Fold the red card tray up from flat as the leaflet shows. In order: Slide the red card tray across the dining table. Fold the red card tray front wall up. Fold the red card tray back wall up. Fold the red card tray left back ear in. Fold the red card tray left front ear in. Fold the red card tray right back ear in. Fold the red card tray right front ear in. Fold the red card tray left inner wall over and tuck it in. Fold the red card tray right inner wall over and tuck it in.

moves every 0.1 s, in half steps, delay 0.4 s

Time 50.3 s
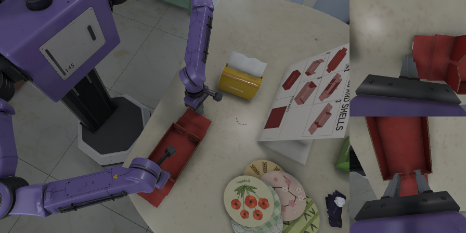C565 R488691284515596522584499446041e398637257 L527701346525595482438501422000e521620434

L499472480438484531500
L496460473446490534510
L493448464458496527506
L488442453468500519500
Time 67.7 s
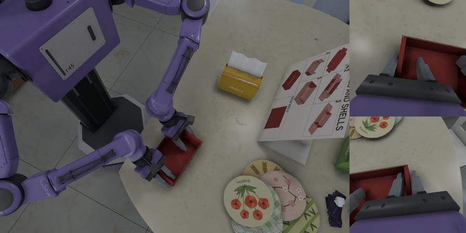C565 R497697276559569457444496417024e391651261 L515699312550579464443498418049e518625404

hold
hold
R507504500508506491509 L501506503
R506488502518506491517 L507488504
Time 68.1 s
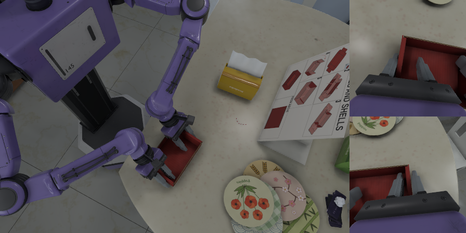C565 R497697276557568453445488417024e393650261 L515699312549579464443498418049e518625404

R506462499519506486500 L515460503501502496500
R502434494512506486509 L527432499493500486500
R492408494503504485500e478474486 L534408496485500476500
R482400491497502486510e475468483 L536398497481500471510
R471398486e465464481 L534392513482500473500
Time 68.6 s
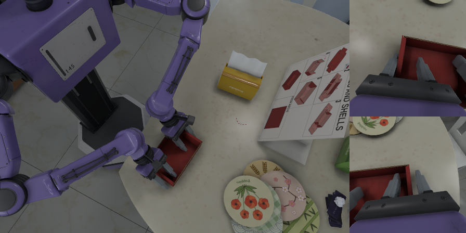C565 R497697276557570456445492417041e392650261 L515699312549580465443499418050e518624404

R461398479496500492510 L528386533486500478510
R451400477 L519390554
R445410478 L511400563
R458436484 L504430551
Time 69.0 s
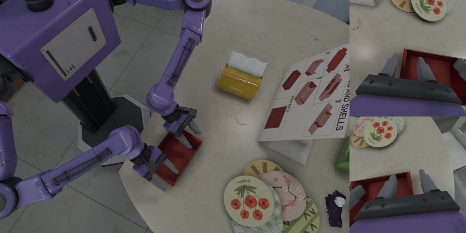C565 R496685275561567457443500418060e389647259 L519687312556573460443500418060e519618407

hold
L502488511500500500500
hold
hold
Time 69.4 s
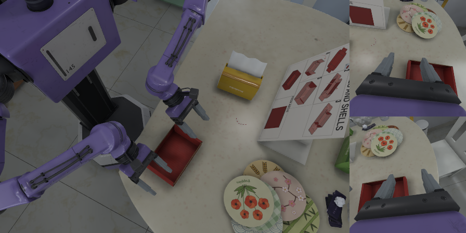C565 R490669272563564456443501418070e382640255 L523670319563564456442500418070e520609416

hold
hold
R500500500 L499500502
R497500501 L496498502
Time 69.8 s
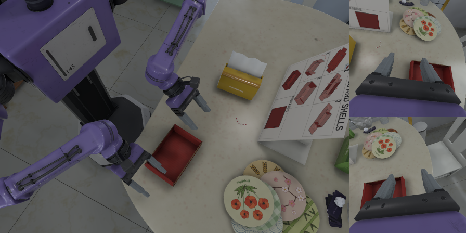C565 R487665270563564456443500418070e379637255 L524665322563564456442500418070e520606421

R497498501
hold
hold
hold
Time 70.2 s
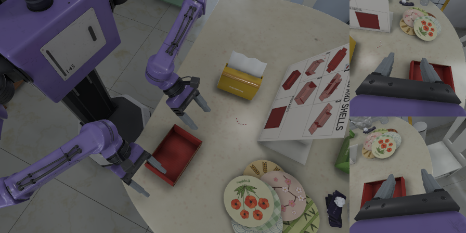C565 R487665271563564456443500418070e379637255 L524665322563564456442500418070e520606421

hold
hold
hold
hold
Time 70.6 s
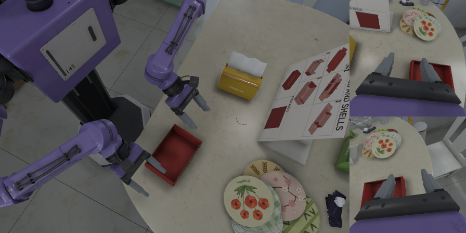C565 R486664271563564456443500418070e378637255 L523664323563564456442500418070e520606421

hold
hold
hold
hold
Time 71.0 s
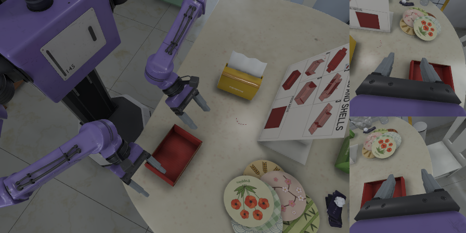C565 R486664271563564456443500418070e378637255 L523664323563564456442500418070e520606421

hold
